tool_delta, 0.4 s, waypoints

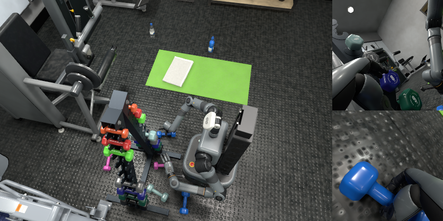R -78 2205 1018, 3 89 -46, -4 46 89, 18, tips 17 31 123, 25 65 125, 6 65 125, -13 41 63. L -63 1877 635, -30 62 72, 22 78 -59, 96, tips 17 13 122, 29 -106 123, 6 -107 125, -18 -107 121. Base. Camera 2234, -3 86 51, 100 4 0

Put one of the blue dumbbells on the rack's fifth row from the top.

R500500497500500500510t500493500i501507500m500506500r500500501 L500500500 B500500500
